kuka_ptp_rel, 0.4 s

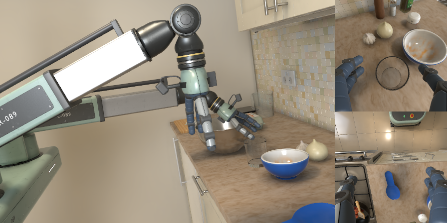R joints 7 109 166 0 -109 -97, 601 -241 269, 0 0 -100, 0 100 0, 126, tips 0 -75 146, 12 74 147, -12 74 147. L joints 10 87 249 34 -53 39, 866 199 127, 64 -34 -68, -47 -88 0, 105, tips 0 62 145, 12 -61 147, -12 -61 147. Torso joints 715. Camera 480 -916 451, 8 98 -17, 98 -11 -17

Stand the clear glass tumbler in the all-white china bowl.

L: PTP_REL {A1 -0.04, A2 -1.77, A3 0.2, A4 0.76, A5 1.47, A6 -1.23}
L: GRIP(94.8)
L: SET_thumb({thumb_x 0.0, thumb_y -6.3, thumb_z -0.3})
L: SET_index({index_x 0.0, index_y 4.4, index_z 0.1})
L: SET_middle({middle_x 0.0, middle_y 5.3, middle_z -0.2})
